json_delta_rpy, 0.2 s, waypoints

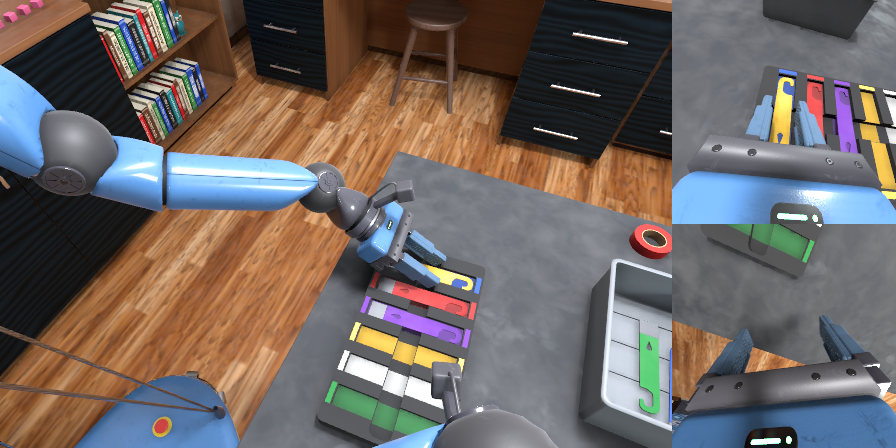R 468 -315 124, 0 0 -100, 96 -28 0, 94. L 671 -37 29, 56 -62 -55, -74 -67 0, 33. Camera 381 -310 616, 26 57 -78, 89 -45 -3

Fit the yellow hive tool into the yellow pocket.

{"right": {"position": {"x": -0.1, "y": 0.0, "z": 0.0}}, "left": {"position": {"x": 0.0, "y": -0.1, "z": -0.7}, "rotation": {"roll": 0.0, "pitch": 0.1, "yaw": 0.0}, "grip": 0.15}}
